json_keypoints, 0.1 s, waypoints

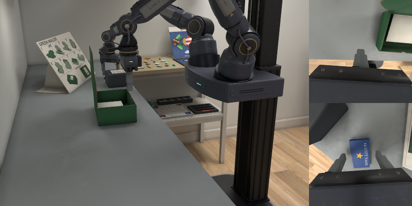R 452 -619 27, 0 0 -100, 82 -58 0, 82. L 520 208 178, 0 0 -100, -7 -100 0, 0. Base. Camera 776 1383 530, -27 -91 -33, -96 29 -2
{"right": {"points": [452.3, -619.9, 147.1, 410.1, -589.9, 27.3, 493.8, -649.1, 26.9]}, "left": {"points": [520.6, 207.9, 297.9, 519.5, 198.1, 177.9, 521.0, 218.0, 178.0]}, "base": [0.0, 0.0, 0.000]}

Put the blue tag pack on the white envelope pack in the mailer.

{"right": {"points": [451.4, -620.0, 135.2, 409.5, -590.3, 15.3, 493.1, -649.5, 15.2]}, "left": {"points": [520.4, 208.7, 297.9, 519.3, 197.9, 177.9, 520.9, 219.5, 177.9]}, "base": [-0.1, 0.4, 0.000]}
